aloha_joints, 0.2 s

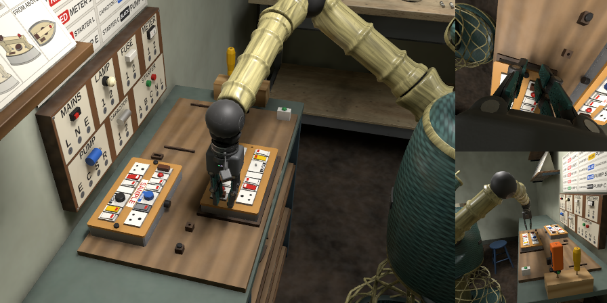R joints 123 14 71 106 -61 -73 -9, 603 140 112, 1 1 -100, 100 2 1, 26. Torso joints 469. Camera 329 1011 965, 23 -75 -62, -96 -29 -1
[2.143, 0.250, 1.238, 1.854, -1.072, -1.271, -0.159, 0.23, 0.469]

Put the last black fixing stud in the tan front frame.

[2.132, 0.190, 1.239, 1.763, -1.053, -1.285, -0.190, 0.23, 0.469]
